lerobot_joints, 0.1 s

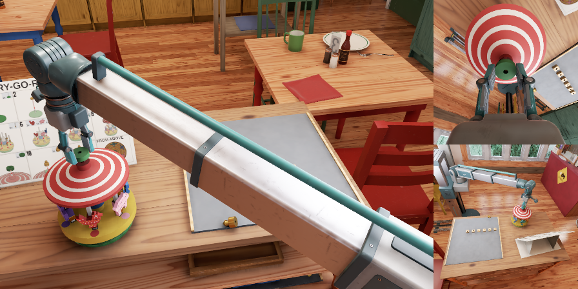R joints 43 102 242 242 0 -102 0, 724 -632 1097, 0 0 -100, -68 -73 1, 38. Torso joints 643. Base. Camera 526 73 1649, -13 -77 -63, -98 18 -1
{"j1.pos": 43.1, "j2.pos": 101.7, "j3.pos": 241.8, "j4.pos": 241.8, "j5.pos": -0.3, "j6.pos": -101.7, "j7.pos": 0.0, "grip.pos": 40, "t1.pos": 642.8, "forward.pos": 0.0, "left.pos": 0.0, "turn_left.pos": 0.0}

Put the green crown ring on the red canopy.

{"j1.pos": 43.1, "j2.pos": 101.5, "j3.pos": 241.3, "j4.pos": 241.3, "j5.pos": -0.3, "j6.pos": -101.4, "j7.pos": 0.0, "grip.pos": 30, "t1.pos": 642.8, "forward.pos": -0.2, "left.pos": 0.0, "turn_left.pos": 0.0}
